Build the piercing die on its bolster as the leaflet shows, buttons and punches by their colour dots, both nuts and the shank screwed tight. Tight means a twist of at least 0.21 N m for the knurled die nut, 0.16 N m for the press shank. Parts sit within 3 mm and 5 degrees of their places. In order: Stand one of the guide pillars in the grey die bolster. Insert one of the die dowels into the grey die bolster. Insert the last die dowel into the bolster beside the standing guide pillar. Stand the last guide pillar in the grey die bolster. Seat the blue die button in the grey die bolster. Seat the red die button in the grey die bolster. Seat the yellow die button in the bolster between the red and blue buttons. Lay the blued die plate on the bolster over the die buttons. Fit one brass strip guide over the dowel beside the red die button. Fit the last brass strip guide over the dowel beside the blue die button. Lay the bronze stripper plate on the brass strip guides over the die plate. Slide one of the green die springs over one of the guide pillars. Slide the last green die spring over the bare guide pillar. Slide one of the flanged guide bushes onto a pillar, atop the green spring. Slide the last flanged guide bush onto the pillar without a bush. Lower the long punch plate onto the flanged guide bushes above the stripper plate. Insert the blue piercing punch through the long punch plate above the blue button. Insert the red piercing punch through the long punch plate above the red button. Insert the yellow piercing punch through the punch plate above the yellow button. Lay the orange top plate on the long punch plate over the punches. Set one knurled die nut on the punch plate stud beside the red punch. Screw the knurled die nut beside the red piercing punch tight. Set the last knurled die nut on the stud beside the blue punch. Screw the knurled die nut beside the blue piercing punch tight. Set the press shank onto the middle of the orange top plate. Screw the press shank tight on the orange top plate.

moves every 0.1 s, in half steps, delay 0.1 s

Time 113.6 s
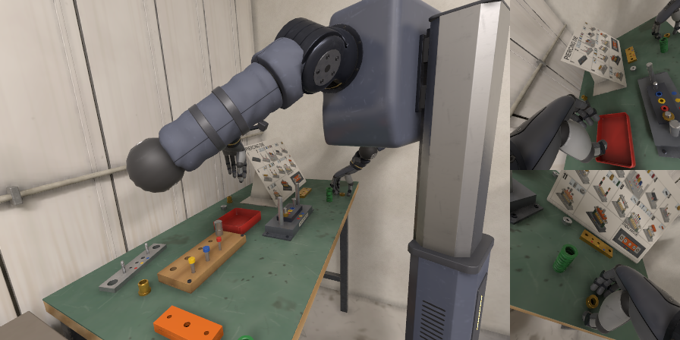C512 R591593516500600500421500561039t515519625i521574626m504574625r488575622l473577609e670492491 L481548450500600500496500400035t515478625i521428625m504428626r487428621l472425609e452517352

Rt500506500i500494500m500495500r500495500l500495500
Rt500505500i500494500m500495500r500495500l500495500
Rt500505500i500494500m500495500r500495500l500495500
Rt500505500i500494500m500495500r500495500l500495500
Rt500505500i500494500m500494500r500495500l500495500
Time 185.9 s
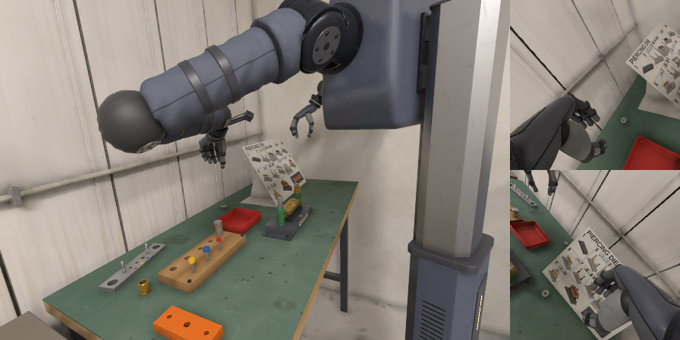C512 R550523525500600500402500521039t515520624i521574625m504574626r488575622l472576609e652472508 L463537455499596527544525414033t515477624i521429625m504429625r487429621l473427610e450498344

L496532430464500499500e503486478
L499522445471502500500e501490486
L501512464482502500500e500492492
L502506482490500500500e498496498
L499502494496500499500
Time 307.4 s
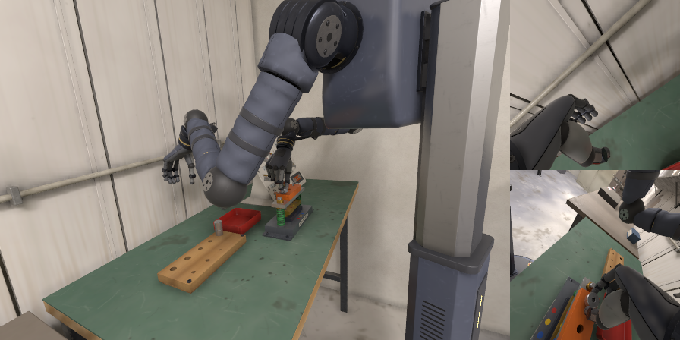C512 R517560447501600500441501420012t515529624i516566625m506545563r490542556l478542551e600513503 L430548454500600500587500451059t515490625i521416626m504416626r488416622l472414610e478535374

R500500498502604500500
R500502498502604500500
R500502498502606500500
R500500500502606500500
R500500500504604499500
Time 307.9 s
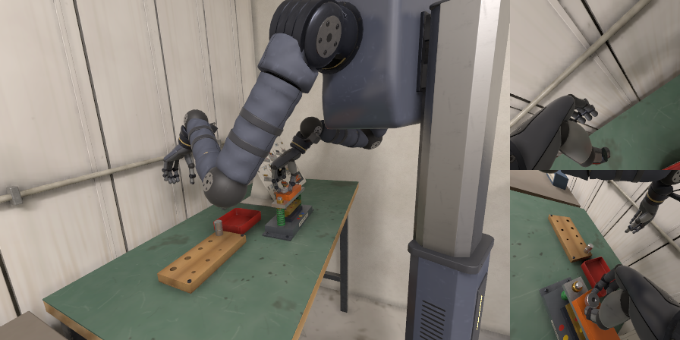C512 R517560447500600499400500494012t515529624i515566625m506545562r490542556l478542551e609530487 L430548454500600500587500451059t515490625i521416626m504416626r488416622l472414610e478535375

R500500500504606499500e448554397
R498500498502606498500
R500500498502598498500
R498498498502588498500e451524382
R498498498502574498500e468520350
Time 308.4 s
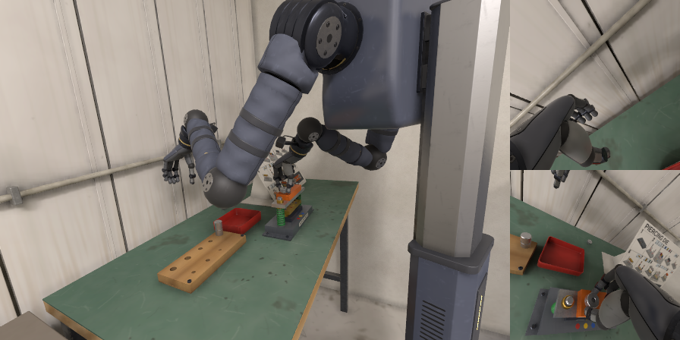C512 R517560447499600499447501585012t515528624i516565625m506545562r490542556l478542551e598543460 L430548454500600500587500451059t515490625i521416626m504416626r488416622l472414610e478535375

R502500498503544496500e484510390
hold
R500500500500502498500
hold
hold
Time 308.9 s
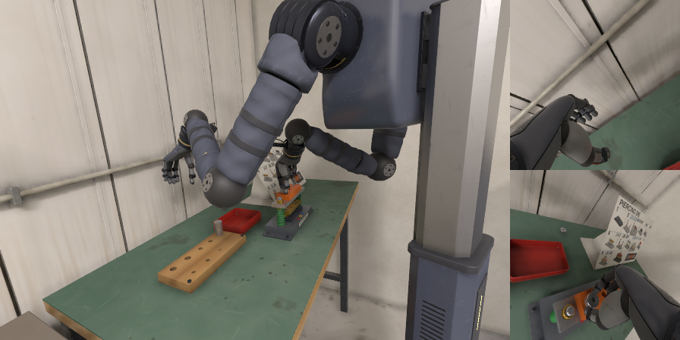C512 R517561447500600500479500598012t515528624i516565625m506545562r490542556l478542551e594546440 L430548454500600500587500451059t515490625i521416626m504416626r488416622l472414610e478535375

Rt501508498i501493498r500501500
R500500498t500502500i500498500r500501500
Rt500499500i500501500r500499500
Rt500497500i500502500r500499500
Rt500496500i500503500
Rt500496500i500504500
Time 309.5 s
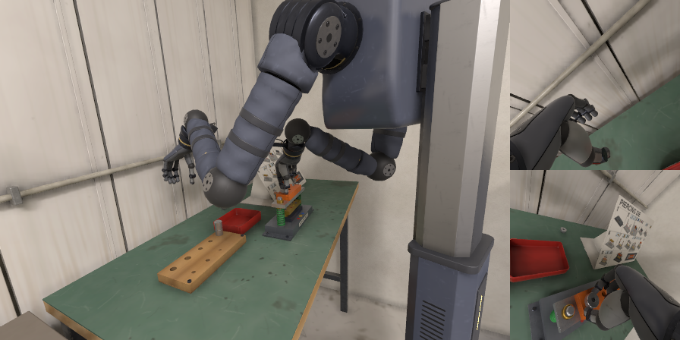C512 R517560447500600500479500598014t515527624i515567625m506545562r490542556l478542551e594546439 L430548454500600500587500451059t515490625i521416626m504416626r488416622l472414610e478535374

Rt500497500
Rt500498500m500499505r500498502l500500503
Rm500499506r500499506l500499503
Rt500499500i500501500m500500506r500499506l501498506
R500498500500490500500m500500506l500499503
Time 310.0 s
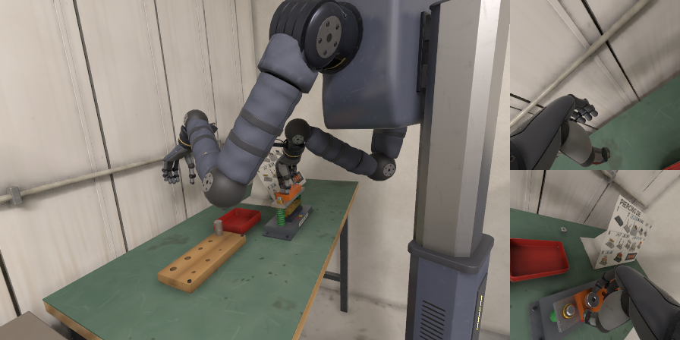C512 R517561447500600500479501598020t515522624i515571625m506544566r490540559l478541553e594546439 L430548454500600500587500451059t515490625i521416626m504416626r488416622l472414610e478535375

R500500500500452500500m500500505r500500502e529502555
R500500502500416500500m500499504r500500502l500500502
R502500502500398500500m500500502r500500502e562490603
R502500502500394502500r500500502
R502500500498396502500m500500501r500500502l500500501
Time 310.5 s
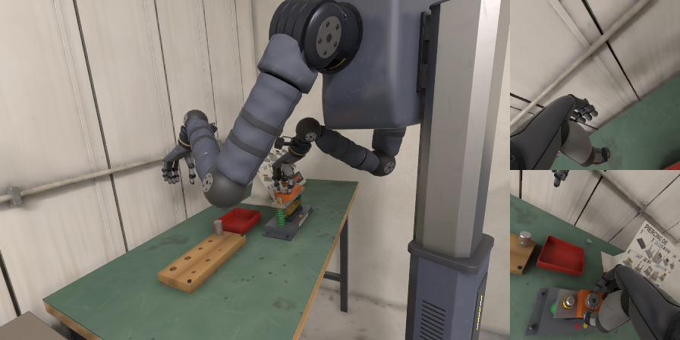C512 R517560447501600500440500580021t515522624i515572625m506544573r490540564l478540557e602545455 L430548454500600500587500451059t515490625i521416626m504416626r488416622l472414610e478535374

R500498498498396500500l500500501e540456613
R500498500500394500500
R500500502498394500500
R502500502496396501500
R502498502498396502500l501499501
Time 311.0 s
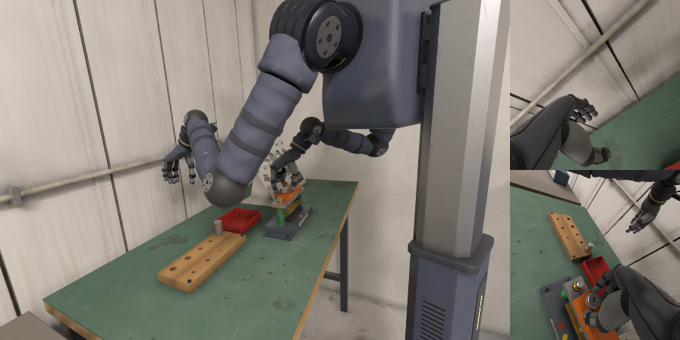C512 R517561446501600501401501484021t515522624i515572625m506544574r490540566l478540559e610533484 L430548454500600500587500451059t515490625i521416626m504416626r488416622l472414610e478535374

R500498502498396500500
R498498502498396500500e440452541
R498498502498396500500
R498498500498394500500
R498498500498394500500
